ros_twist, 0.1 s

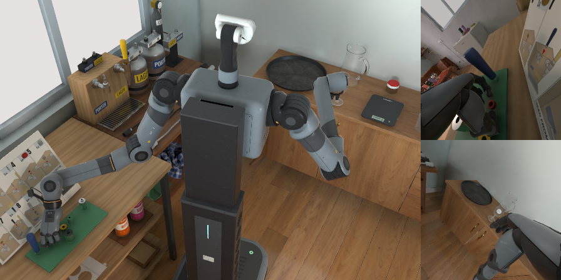R 512 -324 212, 0 0 -100, 100 0 0, 96, tips 17 -13 122, 29 106 123, 6 107 125, -18 107 121. L -373 551 9, 0 -1 -100, 94 33 0, 16, tips 17 -24 108, 26 -69 109, 6 -44 75, -13 -40 67. Base. Camera -1064 -322 1395, 69 24 -68, 32 -95 -1

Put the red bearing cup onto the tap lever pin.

right_twist: {linear: {x: 0.000, y: 0.000, z: 0.000}, angular: {x: 0.00, y: 0.00, z: 0.00}}
right_gripper: {position: 0.096}
right_thumb: {thumb_x: 0.000, thumb_y: 0.000, thumb_z: 0.000}
right_index: {index_x: 0.000, index_y: 0.000, index_z: 0.000}
right_middle: {middle_x: 0.000, middle_y: 0.000, middle_z: 0.000}
right_ring: {ring_x: 0.000, ring_y: 0.000, ring_z: 0.000}
left_twist: {linear: {x: 0.000, y: 0.000, z: 0.000}, angular: {x: 0.00, y: 0.00, z: 0.00}}
left_gripper: {position: 0.017}
left_thumb: {thumb_x: 0.000, thumb_y: 0.000, thumb_z: 0.000}
left_index: {index_x: 0.000, index_y: 0.000, index_z: 0.000}
left_middle: {middle_x: 0.000, middle_y: 0.000, middle_z: 0.000}
left_ring: {ring_x: 0.000, ring_y: 0.000, ring_z: 0.000}
cmd_vel: {linear: {x: 0.000, y: 0.000}, angular: {z: 0.00}}
